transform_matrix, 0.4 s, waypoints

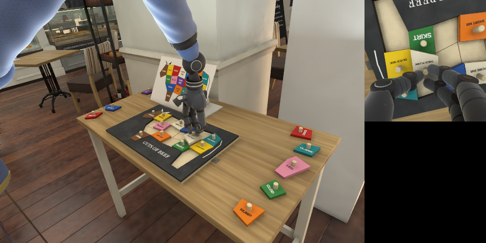R 286 -814 61, 3 5 -100, 91 40 4, 2, tips 0 -14 176, 15 13 178, -15 7 177. Base. Camera -459 -751 529, 87 -2 -49, -8 -99 -10
matrix: -0.406 0.914 0.026 0.286 0.913 0.404 0.050 -0.814 0.035 0.044 -0.998 0.061; gripper: 0.002; thumb: 0.000 -0.014 0.176; index: 0.015 0.013 0.178; middle: -0.015 0.007 0.177
base: 0.000 0.000 0.000

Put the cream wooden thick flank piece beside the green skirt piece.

matrix: -0.405 0.914 -0.014 0.288 0.914 0.405 0.013 -0.813 0.017 -0.007 -1.000 0.052; gripper: 0.000; thumb: 0.000 -0.011 0.175; index: 0.015 0.009 0.176; middle: -0.015 0.008 0.177
